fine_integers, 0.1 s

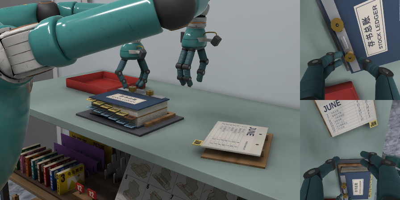R 512 -366 169, 0 0 -100, -100 -2 0, 50, tips 0 -34 146, 12 33 147, -12 33 147. L 547 -85 102, 0 1 -100, -93 36 1, 37, tips 0 27 145, 12 -26 147, -12 -26 146. Base. Camera -365 -964 406, 72 63 -28, 66 -75 1
51155,-36629,16858,22429,-21935,-34,4991,0,-3395,14554,1152,3307,14663,-1151,3307,14663,54697,-8548,10214,-17791,25841,198,3659,0,2749,14542,1152,-2608,14657,-1151,-2630,14630,0,0,0

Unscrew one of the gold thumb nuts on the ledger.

51155,-36619,16853,22428,-21933,-38,4983,0,-3388,14557,1152,3258,14692,-1152,3258,14692,54652,-8508,9937,-17814,25821,193,3585,0,2735,14528,1151,-2514,14654,-1152,-2566,14644,-6,-5,0
